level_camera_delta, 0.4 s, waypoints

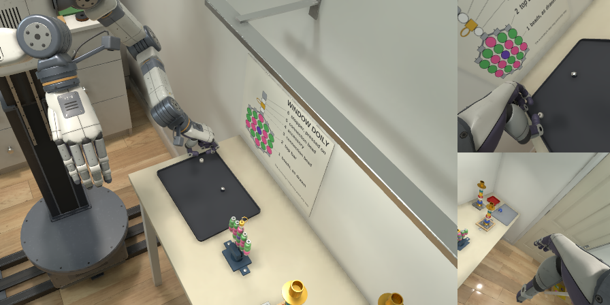R -216 600 523, 0 100 0, 47 0 -88, 96, tips 15 -12 123, 21 106 124, 4 106 125, -13 107 122, -28 104 102. L -30 1048 936, 0 100 0, -97 0 -23, 12, tips 18 -28 106, 18 -66 108, 7 -44 74, -9 -40 66, -21 -39 59. Camera 1095, 4 74 67, 100 -6 0

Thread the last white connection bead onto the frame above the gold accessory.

R500500500 L498545510500500500501t499500500i500500500m500500500r500500499l500500500
